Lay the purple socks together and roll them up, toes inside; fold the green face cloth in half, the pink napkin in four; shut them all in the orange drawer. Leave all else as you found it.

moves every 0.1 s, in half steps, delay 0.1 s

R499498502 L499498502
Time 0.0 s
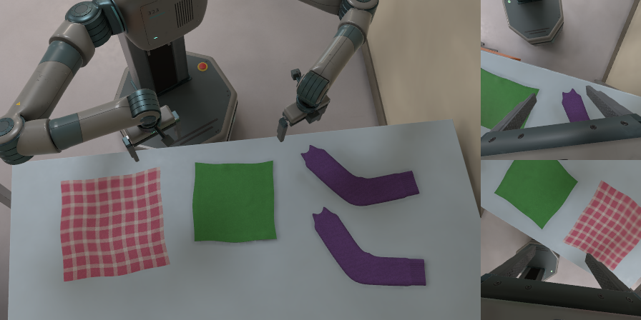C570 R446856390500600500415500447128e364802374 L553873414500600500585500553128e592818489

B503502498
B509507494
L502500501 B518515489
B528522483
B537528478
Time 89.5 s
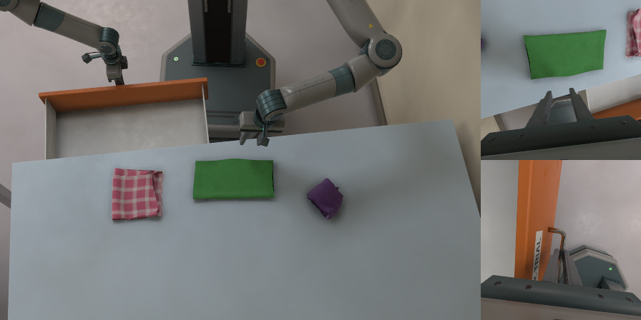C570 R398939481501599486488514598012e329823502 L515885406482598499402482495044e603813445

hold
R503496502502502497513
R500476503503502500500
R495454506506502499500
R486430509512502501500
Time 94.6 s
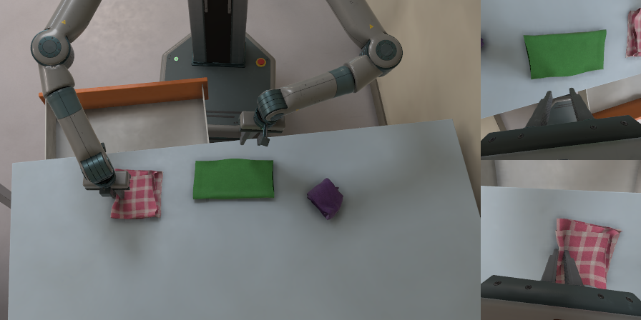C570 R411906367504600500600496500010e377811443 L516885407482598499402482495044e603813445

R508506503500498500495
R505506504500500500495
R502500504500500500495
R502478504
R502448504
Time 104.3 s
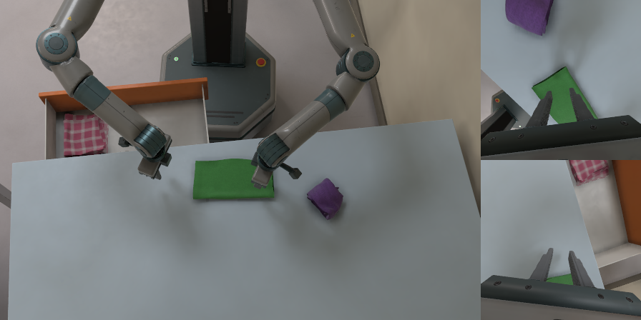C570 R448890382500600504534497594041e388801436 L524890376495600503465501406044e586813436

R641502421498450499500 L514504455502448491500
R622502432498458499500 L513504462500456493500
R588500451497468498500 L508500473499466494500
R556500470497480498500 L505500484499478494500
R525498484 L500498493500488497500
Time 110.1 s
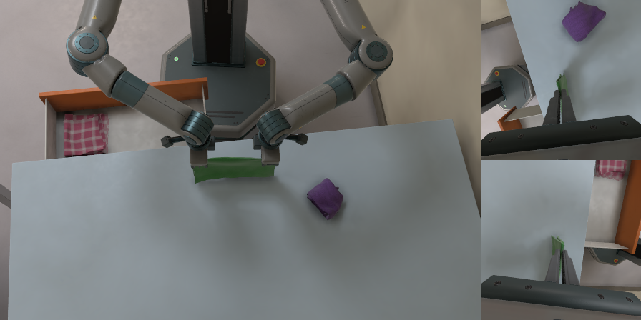C570 R477872386500600504496497600006e407791431 L526872387500600503503503400005e593805438

R499498502
hold
hold
R474498511 L474498511
R446496522500498500500 L445496523500498500500
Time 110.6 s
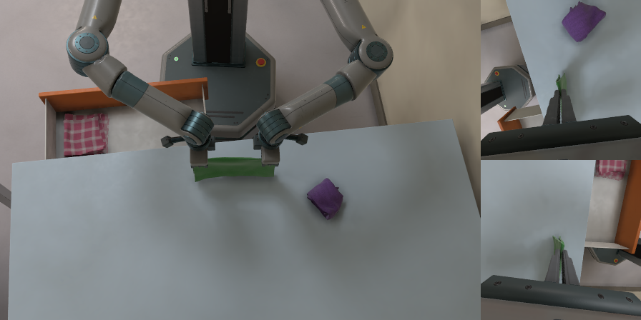C570 R477872386500600504496496600006e407791431 L526872387500600503504503400005e593805438

R402494536 L401496541
R368494548500496500500 L368494555501496498500e415506466
R342494556503496500500 L342494566503496500500e396504461
R331494560503496500500 L331492570503494500500
R327492562504496501500 L327492572502494501500
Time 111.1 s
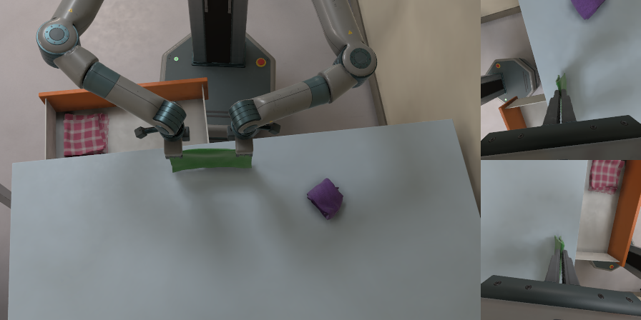C570 R456871393500600503494497600006e388790436 L505872396500600504505504400005e582806433

R328492565504494501500 L326494574502494501500
R328492565e366494587 L326494574502494501500
R328496565503494502500e373492594 L326496574502494501500
R330504565503494502500 L329504573502494501500
R337522562 L337522569502494501500
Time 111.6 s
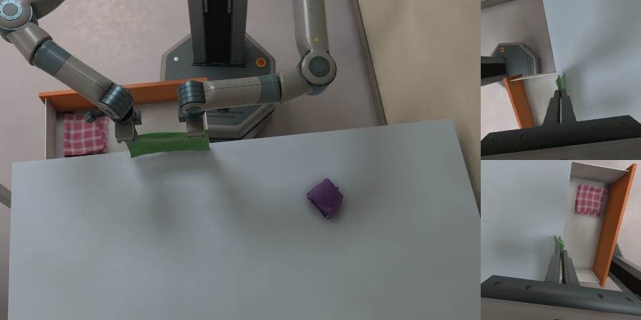C570 R422871405500600505491495599006e359788452 L470871409500600505510505401005e555807428

R368560551504496501500 L369560556
R405600536 L406602541502496501500e410558519
R449636521 L449638524e445576523
R476654512 L479656511e468584526
R493658512 L494662511
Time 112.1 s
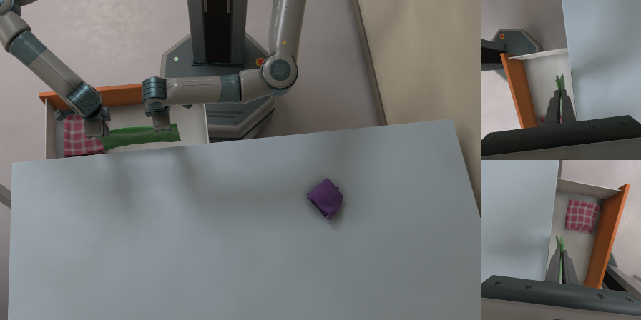C570 R400887413500600507488493599006e344794467 L448887419500600507512507401005e532815430

R497654520 L500656520
R496636542 L500638540
R493616562e498556516 L497616560
R492596580e487542528 L494598578
R491586588e482538534 L492588590
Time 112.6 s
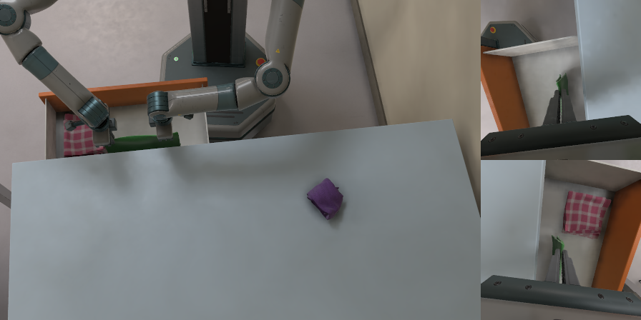C570 R398915419499600507488493599006e345808468 L447915425500600507512507401005e529832435

R491580594e479536537 L491584594
R491580594 L493582595
R490580596 L491580594
R491578594 L491576594
R491568588 L491566588e485548534
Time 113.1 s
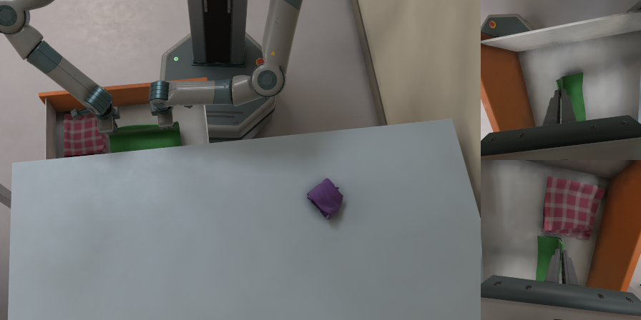C570 R396932437499600507488493599006e341816475 L445932443500600506512506401005e528844442

R492554580 L492554580e485540529
R492540570 L495542569e486530525
R495528559 L496530562
R496516545 L498518546
R497506530500500500516 L497504530502500501517
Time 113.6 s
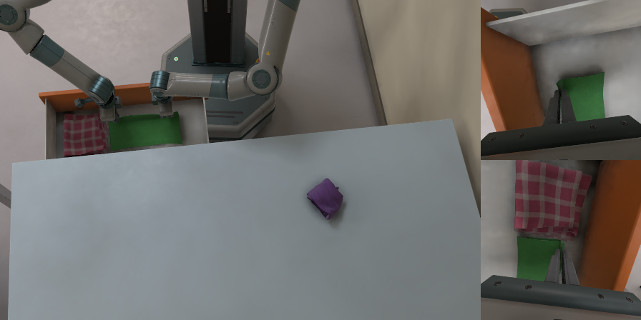C570 R395942451499600507489493599006e339821481 L443942457500600506512506401005e525852448

R499492517 L499492517
R500482513500500500528 L500482513500500500529
R502464514 L500466513
R501448516 L499448514
R500422513 L500424513
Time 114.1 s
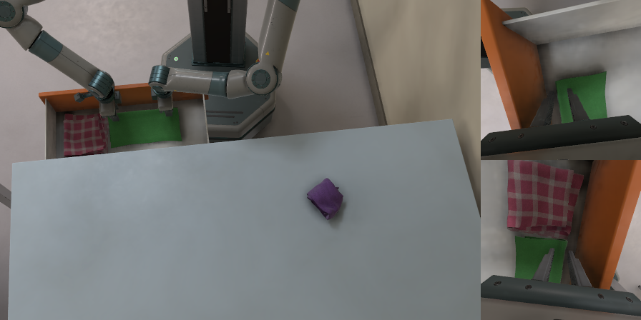C570 R394940455499600507488493599034e337821484 L443940461499600506512506401034e525853448

R500402510e475448519 L500402510
R501380506 L501380506
R502368504 L502368504
R502378504 L503378502
R502402504 L503404502e496450472
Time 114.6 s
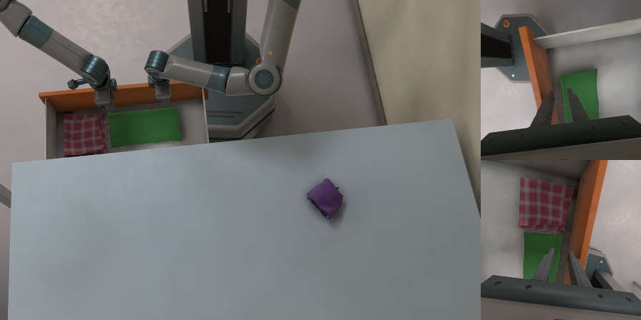C570 R394919456499600506489494599034e332811489 L442919462499600506512506401034e526845443

R502440504 L503440502
hold
R502488501
hold
hold
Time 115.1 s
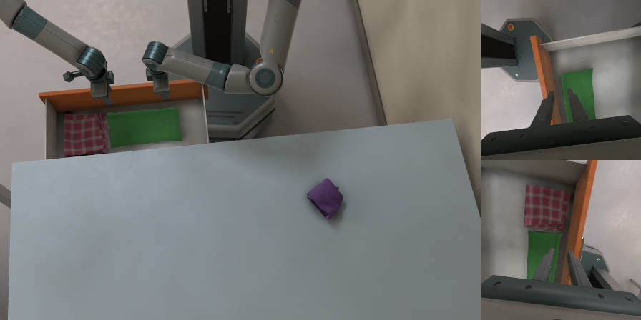C570 R394909457499600507488493599034e329806492 L443909462499600506512506401034e526839439

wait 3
R506498499
hold
L504498501
hold
hold
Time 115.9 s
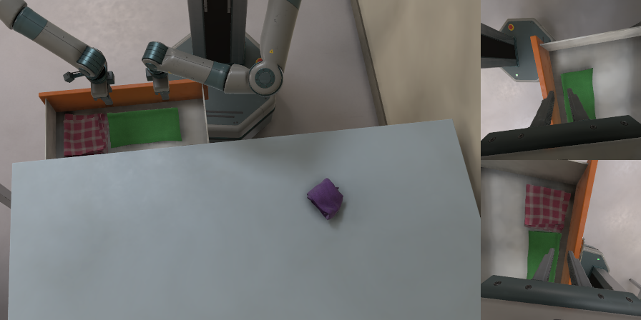C570 R394909456499600507488493599034e329806492 L443909462500600506512506401034e526839439

L502498501
hold
R498498513502500501500 L508490496
R485494539509500502500 L525470487
R472492567515500504495 L549442472
R461488591520500503500e479486547 L575414454
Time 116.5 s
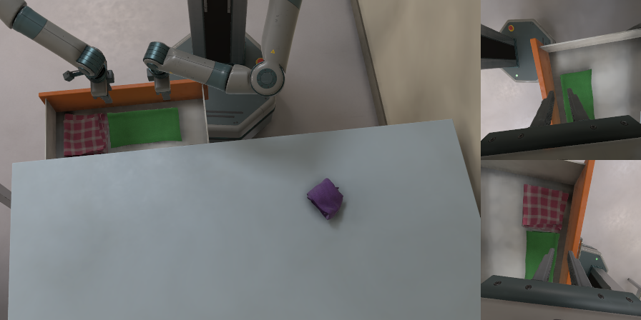C570 R393909459499600509488491599033e329806493 L445907461500600506512506401034e527838439

R460494605519500502493e475484559 L598402437500498500500
R468506611512500501500 L621406421500496500500
R479526610500500500489 L637424406501490498505
R492548600490498500500 L650446395500486497500
R505568579483500499489 L656464387500482497514
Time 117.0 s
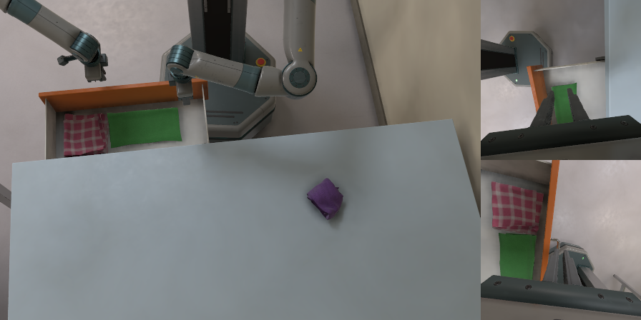C570 R386910479498599517488483598011e324804505 L465891446499600506515506401039e547827432

R514586554478500499500 L661478384497480498500
R523596530477500497500 L662486382497478498509
R526602515475500496500 L665488382497478498500
R527600508476498495500e519558479 L665490382497478498509
R524590505478500496500 L665488382497478498500
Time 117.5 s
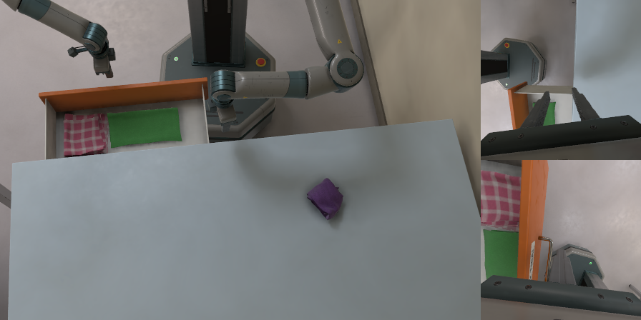C570 R389928487499600502488498599000e324811509 L497887423499600505529505404066e578820435

R519568505482500497500 L662488382497478498509e604464539
R512540504 L662488382497478498500
L664488383496480499508
R503504502 L664490383496480499500
L665488382496478499509
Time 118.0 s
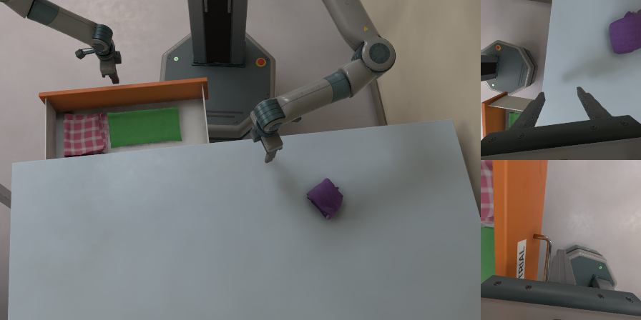C570 R392939488500600493488507599000e327819507 L528885399500600504542503409083e598814443

L664488381496478499500
L664488381496478499509e520478507
L662490382497480498500e504476498
L651490391497480498508
L631490406497482498500
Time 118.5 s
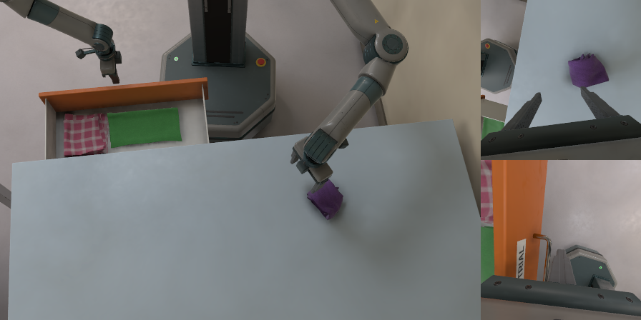C570 R392939488501600493488507599000e327820507 L561883376499600503555503417109e606810446

L603490427494486498506
L570494450
L543494470497494498500
hold
hold
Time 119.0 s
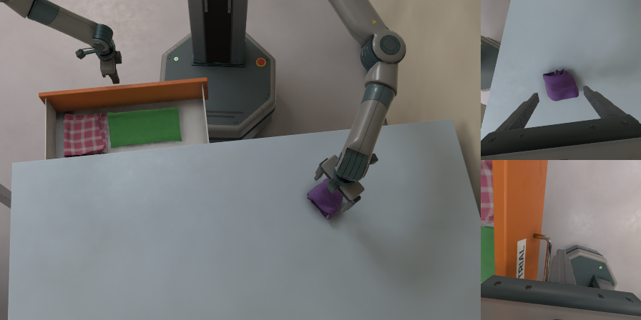C570 R392939488500600493488507599000e327820507 L578882363499600501562501421115e603807444

L501498498498500499500
hold
hold
L498524503
L496548505498500499507
L495568506
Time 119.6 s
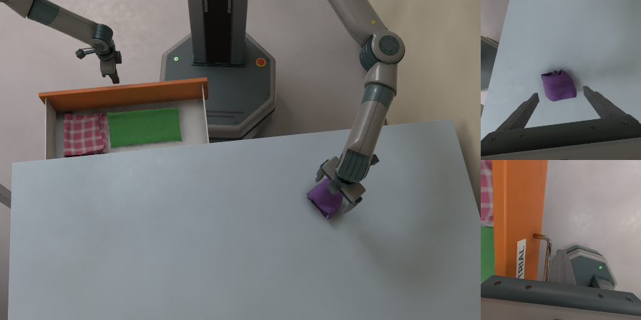C570 R392939488501600493488507599000e327820507 L578882362500600500562500421115e603808444

L496574505498500499503
L498574503
L499574504
L500568503
L500560503
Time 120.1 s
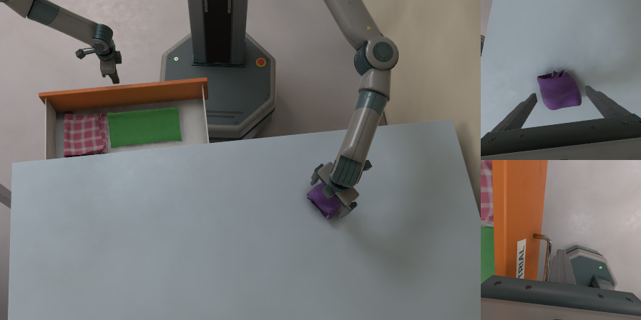C570 R392939488501600493488507599000e327820507 L578896363501600500562500421125e600815444

L499540502
L500522503500500500476e488506496
hold
L502498501499500502466
hold
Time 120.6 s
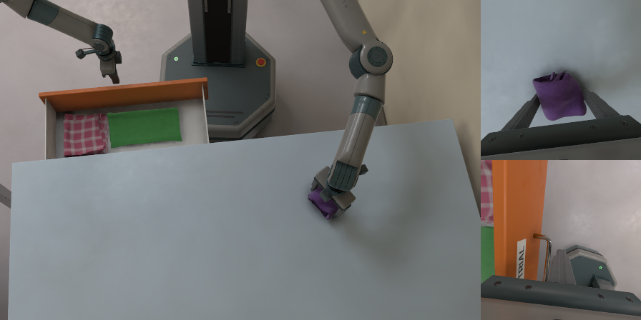C570 R392939488501600493488507599000e327820507 L577905363500600500562500421101e598819444

L503498502500500500490
L500500503500500500490
L500500503500500500490
L500500503500500500490
L500498503500500500490
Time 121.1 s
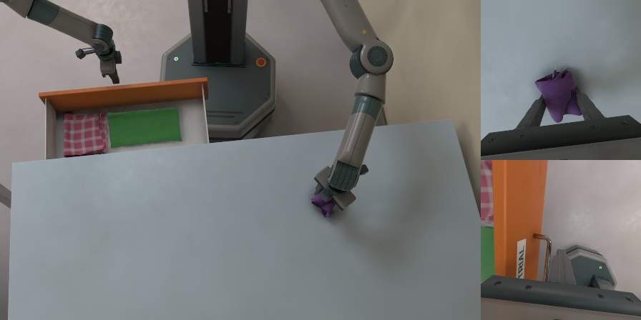C570 R392939488501600493488507599000e327820507 L577905363500600500562500421058e598818444

L500498503500500500490
L500498503500500500490
L502498501500500500490
L502496501500500500490
L502478501500500500490
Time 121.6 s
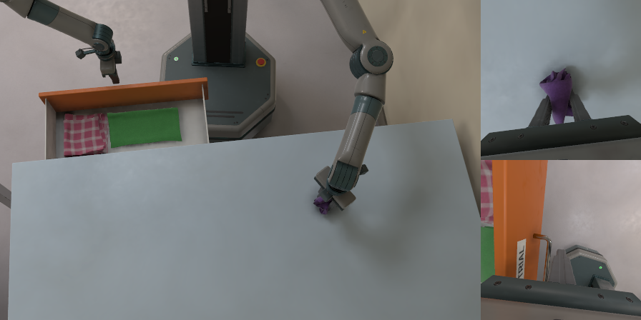C570 R392939488501600493488507599000e327820507 L577905363500600500562500421038e598818444

L500456503500500500490
L500432503500500500490
L500418503500500500490
L500420503500500500490
L500432503500500500490
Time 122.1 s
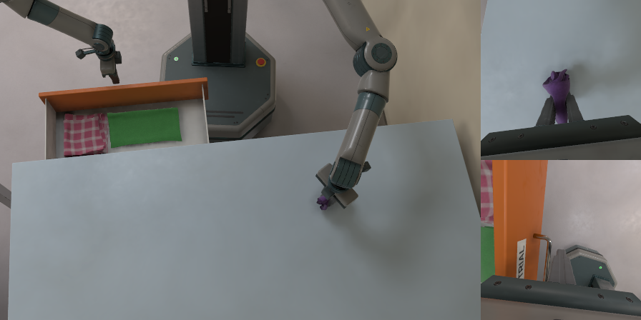C570 R392939488501600493488507599000e327820507 L578896363500600500562500421021e601815444

L500454503500500500490
L500474503500500500490
L500490503500500500491
hold
hold
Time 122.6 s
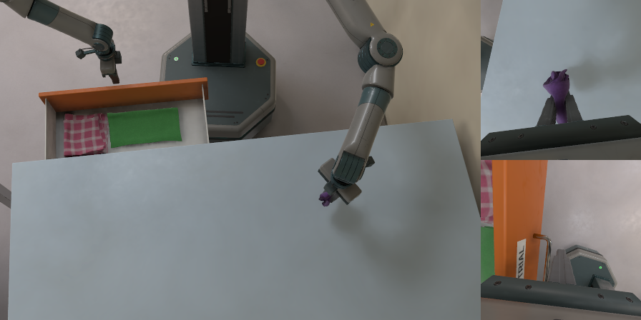C570 R392939488501600493488507599000e327820507 L578888363500600500561500421018e602811444

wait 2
L482498514500494500500
L460498530500486500500
L423498555500476500500e514502511
L392498576500468500500
L369500594500462503500
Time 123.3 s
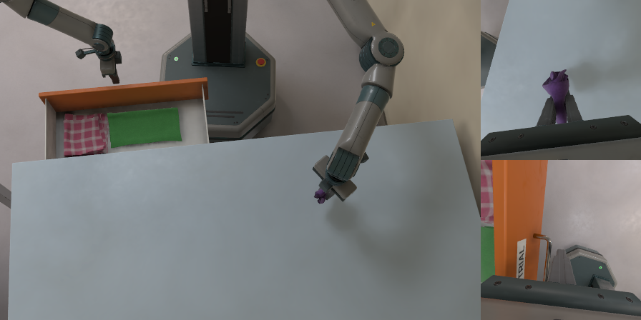C570 R392939488501600493488507599000e327820507 L572888366501600499566499425019e604811445

L355500601500458503500
L349500606503454502500
L346500607503454502500e469518484
L346500607503454502500e459520479
L348500608502454501500
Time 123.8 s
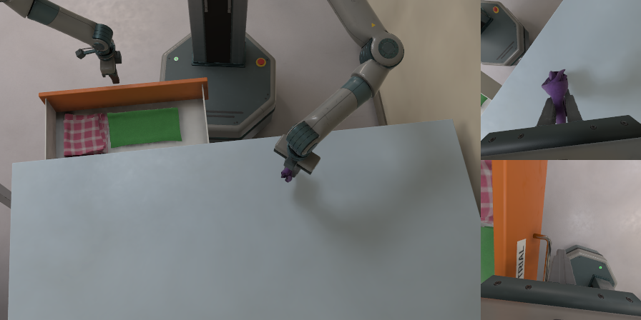C570 R392939488501600493488507599000e327820507 L545888385501600499584499446018e604814446

L348500608502452501500
L348500608502452501500
L346498607502452501500
L346500607502454501500
L348500608502454501500
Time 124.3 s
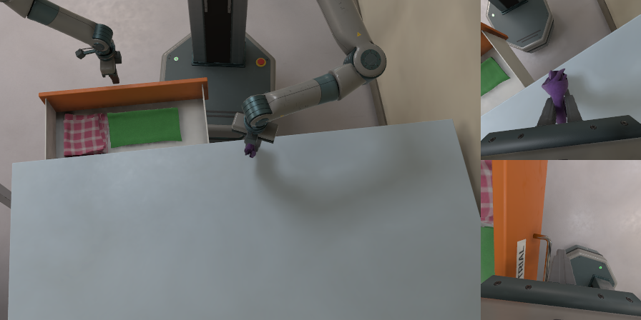C570 R392939488501600493488507599000e327820507 L514888405500600499597499474018e592820441

L349500606502454501500e382538470
L355506608500454503500e377540477
L361512610502458501500
L374524610499470502500
L388536611
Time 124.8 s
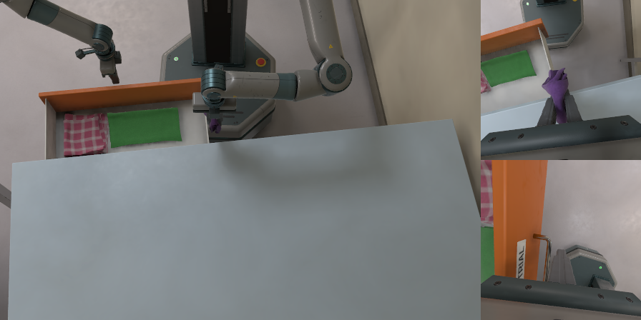C570 R392939488501600493488507599000e327820507 L485889426500600500600500504018e569828435

L404554603499492502500
L420572595
L443592572502498501500
L464610548e465564533
L483624525e485562534
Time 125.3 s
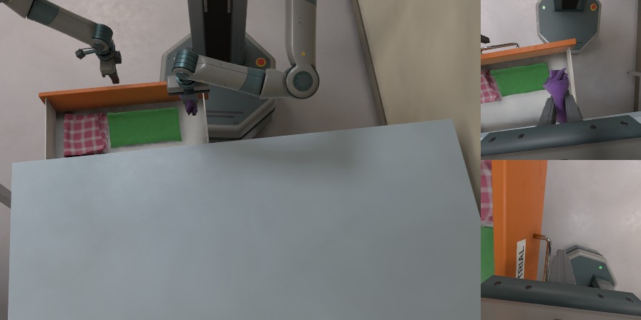C570 R392939488501600493488507599000e327820507 L465901445500600500599500511018e549840438

L493630512e495560536
L501630506e499558537
R502498501 L500626503e498554536
L502610501
L502594501
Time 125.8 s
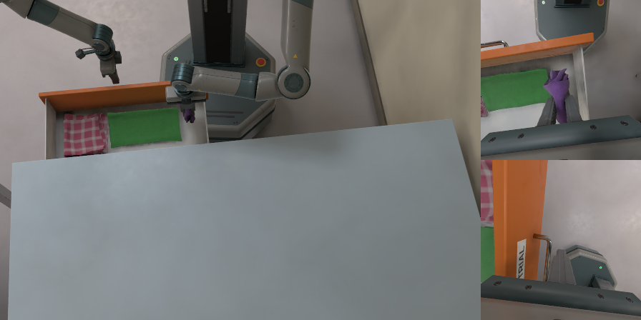C570 R392939488501600493488507599000e327820507 L463926448500600501599500512018e547851445

L503576500
L503564502
L502542501
L502522501499498502510
L502504501
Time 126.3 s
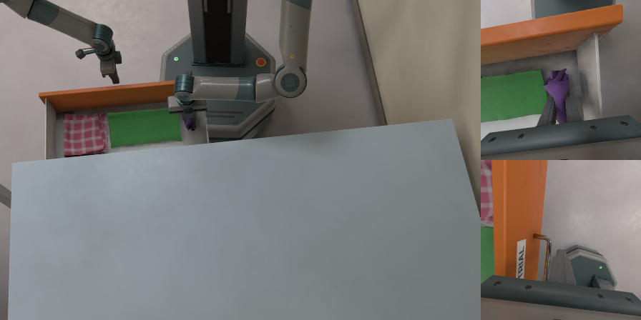C570 R392940488501600493488507599000e327820507 L463942448500600500599500511018e546858450

L502494501500498500533
L502478501
L502460501500500500507
L502424501e504468475
L502392501e504452465
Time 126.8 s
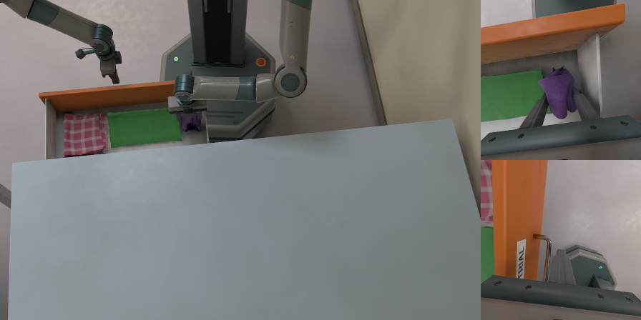C570 R392940488501600493488507599000e327820507 L463941448500600500599500512058e547858449

L502366501e504442458
L503356502e500436457
L503352502
L503356502
L503378502
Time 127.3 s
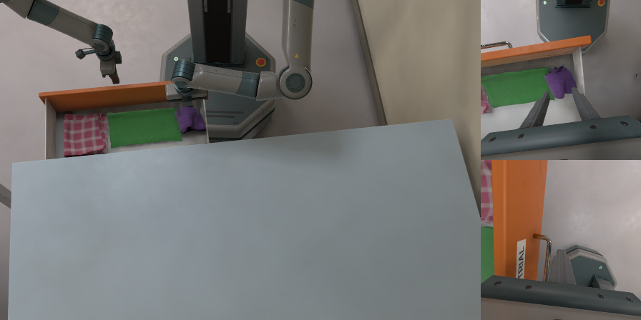C570 R392940488501600493488507599000e327820507 L463916448499600500599501512058e548848442

L502406504
L502442504
L502470501
hold
hold
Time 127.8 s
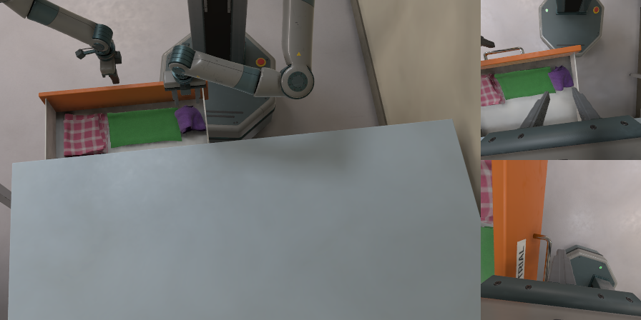C570 R392940488501600493488507599000e327820507 L463899449499600500599501512058e547840438

hold
hold
R503498490
R504498475
R507496460
R509496449497500500500
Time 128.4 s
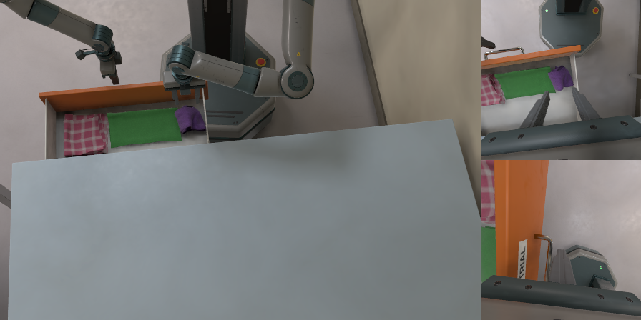C570 R392940487501600493488507599000e327820506 L463899448500600500599500512058e547840438

R510498430493500500500
R513498404488498499500e516504459
R514498385487500498500e519502452
R516496376484500498500e520500447 L502498501
R516496376484500498500
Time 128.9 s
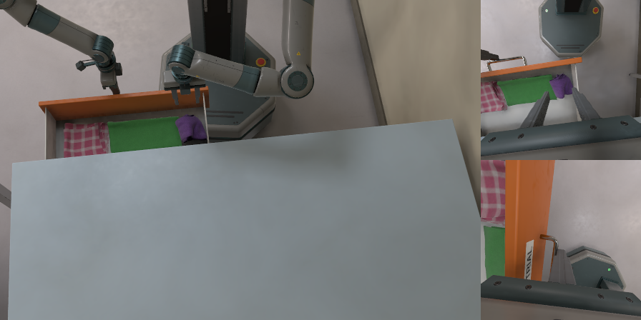C570 R394940473501599490488511599000e329820500 L463898448500600500599500512058e547840438

R516496376483500499500
R516494376483500499500
R516494376483500499500
R517494375484500498500e529506449
R516492376484500498500e529502449
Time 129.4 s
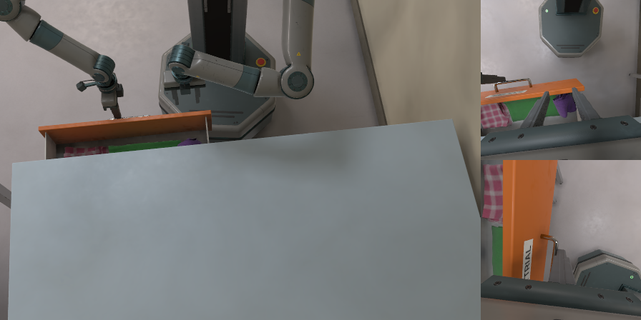C570 R397940449502598480488520597000e334822490 L463898448500600500599500512058e547840438

R515492381484500498500e529504452
R513492390484502498500e528504456
R511492413
R510492434
R506494452494500501500
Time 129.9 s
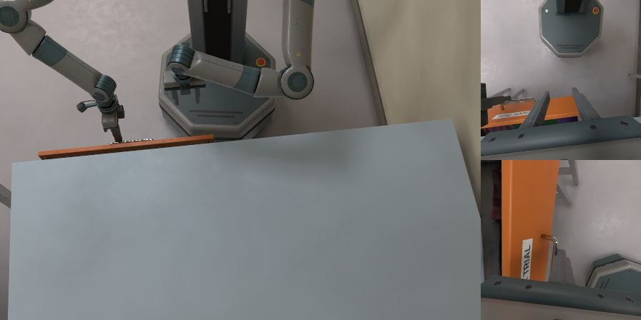C570 R399940427504596472488529595000e340823481 L463898448500600500599500512058e547840438

R506494459
R505494466
R506494472
R504494478
R503494482
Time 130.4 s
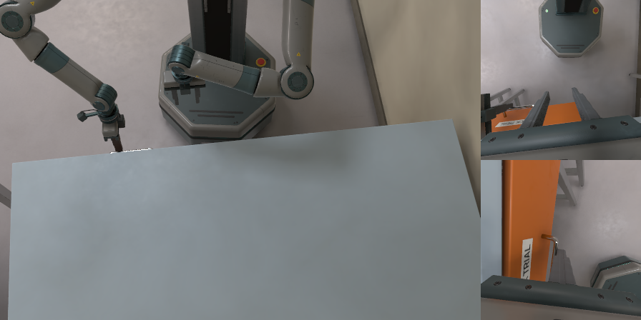C570 R400940418503595470488530595000e343823476 L463898448500600500599500512058e547840438

R503494490
hold
hold
hold
hold
R499476512
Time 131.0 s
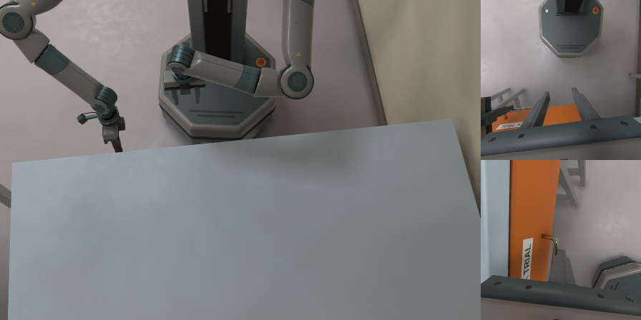C570 R401939416503595470488530595000e344823475 L463898448500600500599500512058e547840438

R496454525 L502496501
R486426535504500501500 L502490501
R477408540513500500517e465436523 L502482504500500500504
R463390535523500503500e465414516 L502472504
R456376532530500503526e470406513 L502466501500500500508
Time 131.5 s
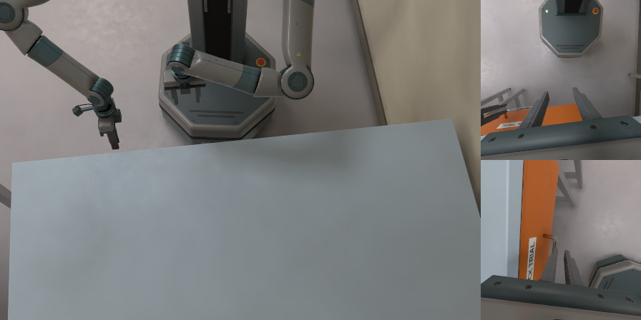C570 R398928420503596473488528595017e339817479 L463897448500600500599500512062e547839437

R451368531535500504500e475406513 L502460501e495472486
R451368531538500503537 L502460501500500500511e493460482
R457384527533500503500 L502464501e496462482
R467408523526500502500 L502472504
R481442515519500502500 L503482502
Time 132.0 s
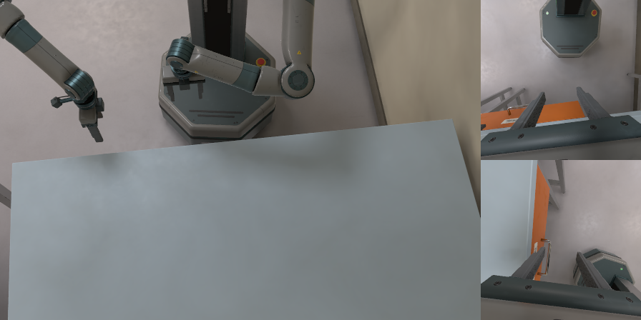C570 R389904426501600493488507599080e333800483 L463890448500600500599500512080e546834435

hold
L502494501
R500494503
hold
hold
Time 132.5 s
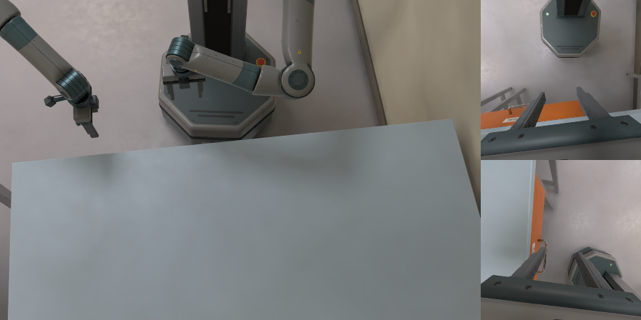C570 R387899427501600500488500599080e333796483 L463888448500600500599500512080e546832434

hold
hold
hold
hold
hold
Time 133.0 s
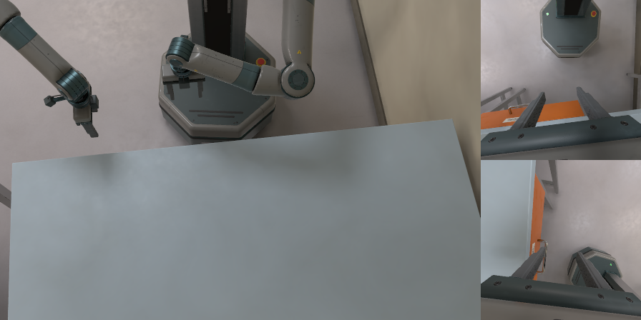C570 R387899427501600500488500599080e333796483 L463888448500600500599500512080e546832434

hold
hold
hold
hold
hold
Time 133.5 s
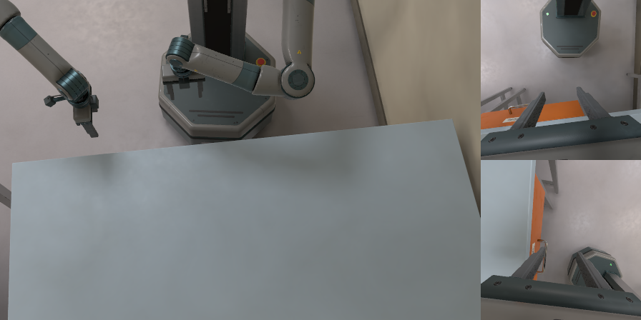C570 R387899427501600500488500599080e333796483 L463888448500600500599500512080e546832434

done
